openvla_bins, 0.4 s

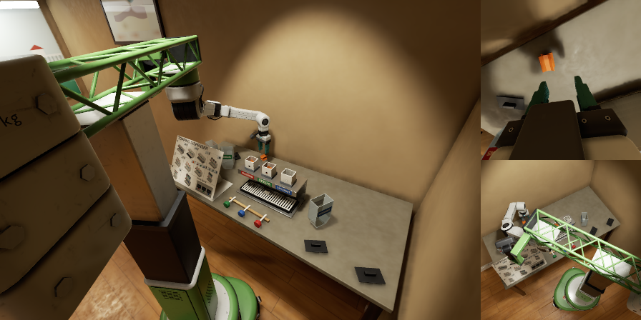R 163 -70 1492, 8 83 55, 62 39 -68, 53. Base. Camera 890, -8 -83 -55

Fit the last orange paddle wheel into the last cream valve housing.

129 125 159 130 131 131 144 128 128 128
